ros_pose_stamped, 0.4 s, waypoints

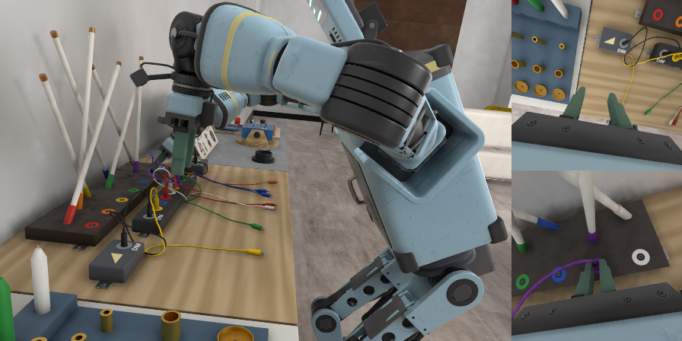R 714 -229 61, 61 0 -79, 0 -100 0, 12. L 479 354 244, 9 1 -100, 0 -100 -1, 41. Base. Camera 325 975 421, 4 -96 -27, -99 -7 9
right_pose: {position: {x: 0.7143, y: -0.2291, z: 0.0609}, orientation: {x: 0.947, y: -0.001, z: 0.322, w: 0.001}}
right_gripper: {position: 0.0115}
left_pose: {position: {x: 0.4785, y: 0.3537, z: 0.2441}, orientation: {x: -0.999, y: 0.000, z: -0.046, w: 0.003}}
left_gripper: {position: 0.0412}
base: {forward: 0.0000, left: 0.0000, turn_left: 0.000}

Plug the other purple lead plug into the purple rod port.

right_pose: {position: {x: 0.7143, y: -0.2290, z: 0.0422}, orientation: {x: 0.947, y: -0.001, z: 0.321, w: 0.001}}
right_gripper: {position: 0.0000}
left_pose: {position: {x: 0.4788, y: 0.3540, z: 0.2438}, orientation: {x: -0.999, y: 0.000, z: -0.046, w: 0.003}}
base: {forward: 0.0000, left: -0.0001, turn_left: 0.000}
